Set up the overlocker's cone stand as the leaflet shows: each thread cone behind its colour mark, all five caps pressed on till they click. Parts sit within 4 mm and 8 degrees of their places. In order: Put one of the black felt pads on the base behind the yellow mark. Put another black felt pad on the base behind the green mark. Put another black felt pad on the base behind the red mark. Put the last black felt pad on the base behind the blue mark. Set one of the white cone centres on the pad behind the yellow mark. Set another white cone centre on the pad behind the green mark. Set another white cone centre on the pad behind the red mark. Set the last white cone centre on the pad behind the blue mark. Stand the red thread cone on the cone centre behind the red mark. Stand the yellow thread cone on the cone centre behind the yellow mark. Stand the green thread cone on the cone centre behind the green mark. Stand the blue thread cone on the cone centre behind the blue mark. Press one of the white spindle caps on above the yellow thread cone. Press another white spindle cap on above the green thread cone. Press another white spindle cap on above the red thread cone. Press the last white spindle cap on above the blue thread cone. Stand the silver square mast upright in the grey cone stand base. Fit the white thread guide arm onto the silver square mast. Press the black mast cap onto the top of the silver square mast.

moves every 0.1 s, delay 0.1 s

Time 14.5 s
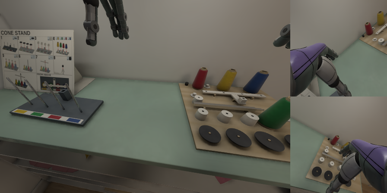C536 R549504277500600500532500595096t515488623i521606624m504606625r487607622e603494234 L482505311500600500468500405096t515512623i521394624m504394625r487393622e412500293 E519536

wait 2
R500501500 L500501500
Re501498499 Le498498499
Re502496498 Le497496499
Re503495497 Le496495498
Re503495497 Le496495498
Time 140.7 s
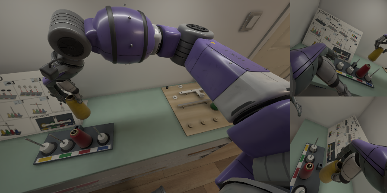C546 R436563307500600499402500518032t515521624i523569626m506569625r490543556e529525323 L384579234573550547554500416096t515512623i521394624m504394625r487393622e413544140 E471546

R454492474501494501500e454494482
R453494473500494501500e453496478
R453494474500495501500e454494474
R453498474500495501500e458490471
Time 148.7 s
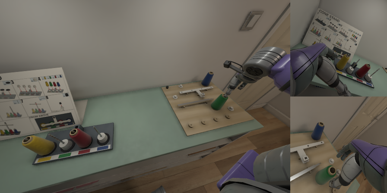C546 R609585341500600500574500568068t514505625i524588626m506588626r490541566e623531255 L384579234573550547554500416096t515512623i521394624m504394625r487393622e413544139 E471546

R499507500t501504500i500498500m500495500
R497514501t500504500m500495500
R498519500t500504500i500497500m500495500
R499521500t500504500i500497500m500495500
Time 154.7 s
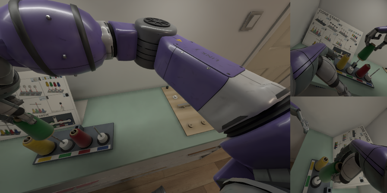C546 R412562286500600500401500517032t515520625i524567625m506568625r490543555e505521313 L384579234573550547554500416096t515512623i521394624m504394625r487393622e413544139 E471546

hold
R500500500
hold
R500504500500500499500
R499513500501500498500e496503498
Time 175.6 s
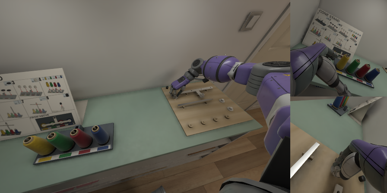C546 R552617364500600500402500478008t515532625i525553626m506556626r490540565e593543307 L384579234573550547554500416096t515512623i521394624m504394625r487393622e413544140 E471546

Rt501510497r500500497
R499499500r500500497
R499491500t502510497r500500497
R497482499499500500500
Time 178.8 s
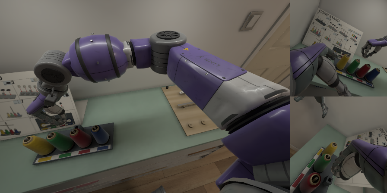C546 R417581295501600499402501481006t515532624i524552626m506556625r490543556e515528319 L384579234573550547554500416096t515512623i521394624m504394625r487393622e413544140 E471546

R451496475e454500471
R453500476500501501500e456501468
R465505482
R478510489
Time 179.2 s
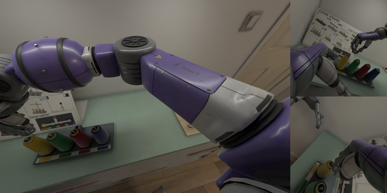C546 R397580285501600499402501482006t515532624i524552626m506556625r490543556e495528307 L384579234573550547554500416096t515512623i521394624m504394625r487393622e413544140 E471546

R490508496
hold
hold
Ri497491496
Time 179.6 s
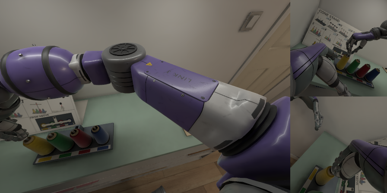C546 R393582283500600499402500482006t515532624i524552626m506556625r490543556e489530302 L384579234573550547554500416096t515512623i521394624m504394625r487393622e413544140 E471546

hold
Rt502511497i498492497m500495498
R500500500500500501500t502509498m500496499
R500500499499500502500i498493497
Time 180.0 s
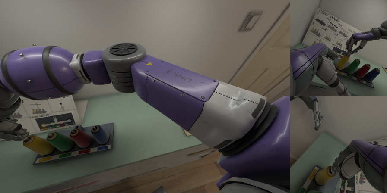C546 R393582283500600499402500482007t515532624i524552626m506556625r490543556e490530302 L384579234573550547554500416096t515512623i521394624m504394625r487393622e413544140 E471546

R500500499498500503500i498493497
R500500499497500503500t502510497
R501502499498500503500
R501504499
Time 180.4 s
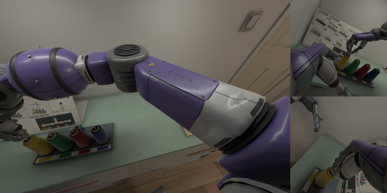C546 R393582282496600497402496482007t515532625i524551625m506556626r490543556e491531303 L384579234573550547554500416096t515512623i521394624m504394625r487393622e413544140 E471546

R500505500
R499506500
R500506500
R500506500
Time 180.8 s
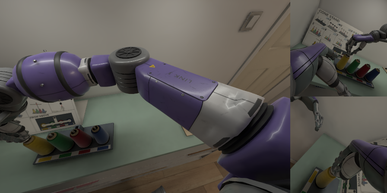C546 R393584282495600496402494482007t515532624i524551625m506556626r490543556e492533304 L384579234573550547554500416096t515512623i521394624m504394625r487393622e413544140 E471546

R500506500
R500506500
R500506500
R500506500
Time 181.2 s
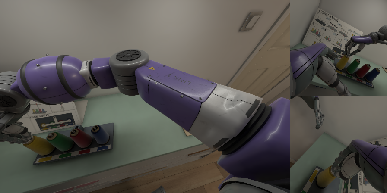C546 R393586282494600496402494482007t515532624i524551625m506556625r490543556e492534304 L384579234573550547554500416096t515512623i521394624m504394625r487393622e413544140 E471546

R501508500t501512497i498492497m500496498
Rt501513497
Rt501514496m500495498
Ri497492497
R500507500
hold
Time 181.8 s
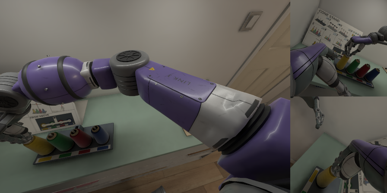C546 R393587282494600496402493482006t515532624i524551626m506556625r490543556e492535304 L384579234573550547554500416096t515512623i521394624m504394625r487393622e413544140 E471546

Rt502510498i498494498m500496499
Rt501504499i500498499m500499499
R500505501t500499500i500501500m500501500
Rt500499500i500502500m500502500
R500503500t500498500i500503500m500502500
Rt500497500i500503500m500503500
R500500501t500493500i501508500m500506500r500499501
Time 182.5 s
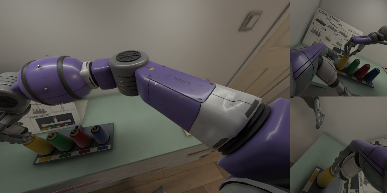C546 R393587282494600496402494482009t514531624i524552625m506558625r490543556e492535304 L384579234573550547554500416096t515512623i521394624m504394625r487393622e413544140 E471546

R500489501t501488500i500518500m500512500r500499505
R503477502t501488500i499517499m500509500r500498506
R517477509500502500500t500497500i499509500r500498506e517482515
R532484520500505499500t500503500i500501500r500499505e531484525
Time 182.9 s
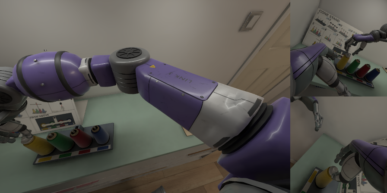C546 R393582282495600496402494482033t515520624i524568625m506568625r490541561e492533304 L384579234573550547554500416096t515512623i521394624m504394625r487393622e413544140 E471546

R541494527500506499500t500505500m501500500e540489528
R546501529500506499500e546495528
R547505530500506499500r500500501e546497524
R548507530500506499500e549498521
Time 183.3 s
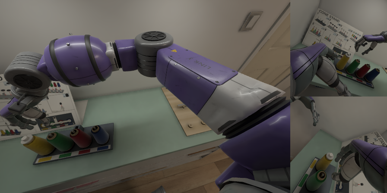C546 R410578293495600497401494490030t515524624i524569625m506569625r490540565e508527315 L384579234573550547554500416096t515512623i521394624m504394625r487393622e413544139 E471546

R548507530500506499500
R549509530500507499500
R548508531500507499500
R548508530500506499500e549501506
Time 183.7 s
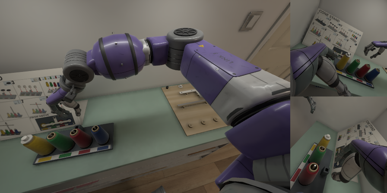C546 R430581306495600498400495500030t515524624i524569625m507569625r490540566e530528323 L384579234573550547554500416096t515512623i521394624m504394625r487393622e413544139 E471546

R548508530500506498500e550500503
R546507529500506499500e547501499
R547508530500506499500
R548508530500507499500
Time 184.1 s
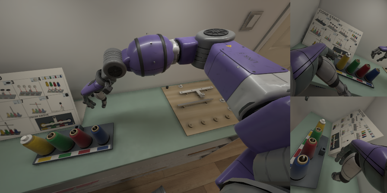C546 R451584318495600499401496509030t515524624i524569625m507569625r490540566e551528325 L384579234573550547554500416096t515512623i521394624m504394625r487393622e413544139 E471546

R547508529499507499500
R546507530500506499500
R547508530500506499500e537500487
R546507529500506499500
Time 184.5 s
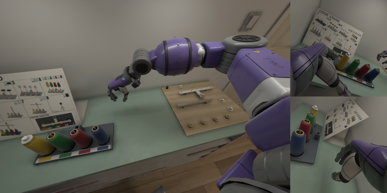C546 R472588332496600499402496519030t515524624i524569625m507569625r490540566e571531320 L384579234573550547554500416096t515512623i521394624m504394625r487393622e413544140 E471546

R547506530500507499500
R548507530500507499500
R547508530500506499500
R548508531500506499500
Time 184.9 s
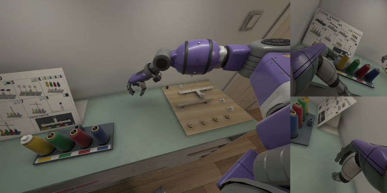C546 R492590344497600499404497529030t515524624i524569625m507569625r490540566e586531313 L384579234573550547554500416096t515512623i521394624m504394625r487393622e413544139 E471546

R546507529500506499500e519499486
R546507530500507499500
R547507531500507499500
R548509529500506499500
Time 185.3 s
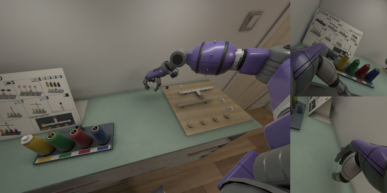C546 R513594357497600500407498538030t515524624i524569625m507569625r490540566e595532307 L384579234573550547554500416096t515512623i521394624m504394625r487393622e413544140 E471546

R547508529501506499500
R546507530501507499500
R546507530500507499500
R547508530500507499500
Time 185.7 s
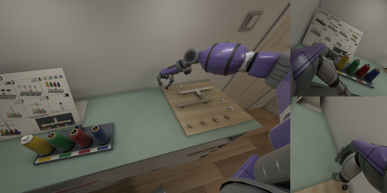C546 R534597370499600500411499546030t515524624i524569625m507569625r490540566e599534303 L384579234573550547554500416096t515512623i521394624m504394625r487393622e413544140 E471546

R546509530500506499500e496501503
R547511530500506499500e492502507
R545512529500506499500
R543516527500506499500
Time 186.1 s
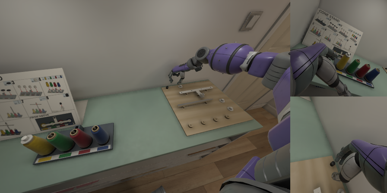C546 R554601383499600500416499554030t515524624i524569625m507569625r490540566e598535304 L384579234573550547554500416096t515512623i521394624m504394625r487393622e413544140 E471546

R532517521501505499500
R519517512501503499500
R510511506
hold
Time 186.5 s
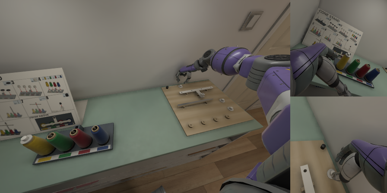C546 R568608391500600500420500560030t515524624i524569625m507569625r490540566e591540309 L384579234573550547554500416096t515512623i521394624m504394625r487393622e413544139 E471546

hold
R500500501500501500500m499501501
R500502501
R499509502m498501501
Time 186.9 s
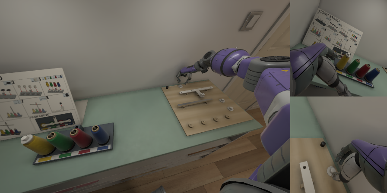C546 R569609392500600500420500560029t515524624i524569625m507569625r490540566e591540309 L384579234573550547554500416096t515512623i521394624m504394625r487393622e413544140 E471546

R499516502
R499517502
R498514502
R498508501
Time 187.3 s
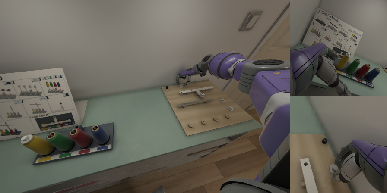C546 R569614392500600501420499560029t515524624i524569625m506567626r490540566e589543310 L384579234573550547554500416096t515512623i521394624m504394625r487393622e413544140 E471546

R498504501m499503500
Rm500504500
hold
Rt500502500i500499500m500498500
Rt500504500i500496500m500496500
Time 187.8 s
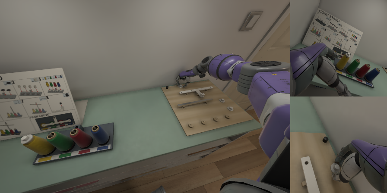C546 R569616392500600501420499560029t515524624i524569625m506568625r490540566e588544310 L384579234573550547554500416096t515512623i521394624m504394625r487393622e413544140 E471546

R498501502t500504500m500495500
Rt500504500i500496500m500495500
Rt500504500i500496500m500495500
Ri500496500m500495500
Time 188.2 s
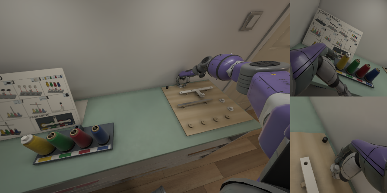C546 R569616392500600501420499560021t515528624i524566625m506563625r490540566e588544311 L384579234573550547554500416096t515512623i521394624m504394625r487393622e413544140 E471546

Rt499503500i500496500m500495500
Rt499504500i500496500m500495500
Ri500496500m500495500
Rt500499500i500496500m500500499
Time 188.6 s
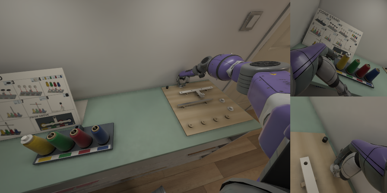C546 R569616392500600501420499560011t515532624i524560625m506556626r490540566e588544311 L384579234573550547554500416096t515512623i521394624m504394625r487393622e413544140 E471546

Rt500501500i500499500m500498499
Rt501507498i499499499m500497498r500500499
Rt501512497i499498499m500494498r500500497
Rt501515495i499495498m500493497
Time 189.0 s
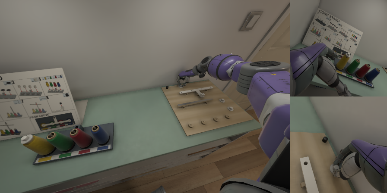C546 R569616392500600501420499560009t515532625i524558625m506555625r490540566e588544311 L384579234573550547554500416096t515512623i521394624m504394625r487393622e413544140 E471546

Rt501513496i499494498r500500497
Rr500500497
R499501500r500500497
Rr500500497
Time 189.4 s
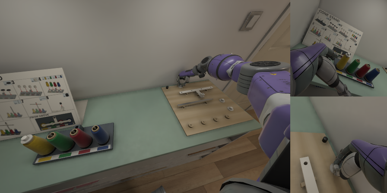C546 R569616392500600501420499560007t515535624i524559625m507554625r490540562e588544310 L384579234573550547554500416096t515512623i521394624m504394625r487393622e413544140 E471546

hold
Rr500501497
hold
hold
